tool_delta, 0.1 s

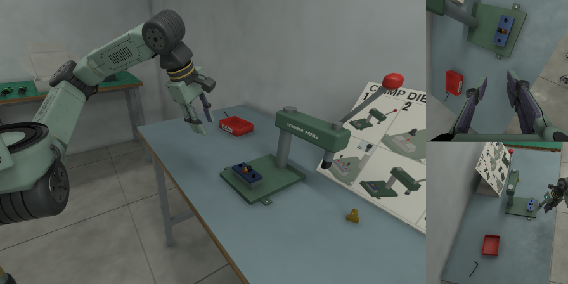R -27 238 570, 30 92 24, -58 38 -72, 40. Base. Camera 416, 0 47 88, 100 1 0

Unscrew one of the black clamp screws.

R512497510499502539500 B500500500
